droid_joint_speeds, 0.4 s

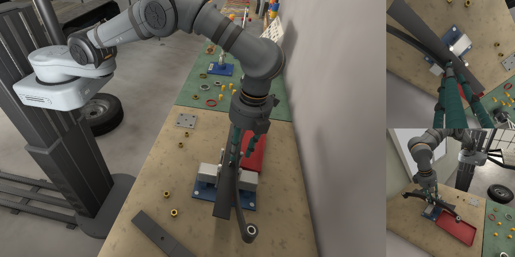R joints 0 12 57 58 -20 77 58, 690 -99 189, -1 2 -100, -100 5 1, 41. Torso joints 886. Base. Camera 633 -539 669, -14 72 -68, 98 21 2

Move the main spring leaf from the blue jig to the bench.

[-0.03, 0.04, 0.10, 0.06, 0.07, -0.19, 0.06, 0.68, 0.000, 0.000, 0.000, 0.000]
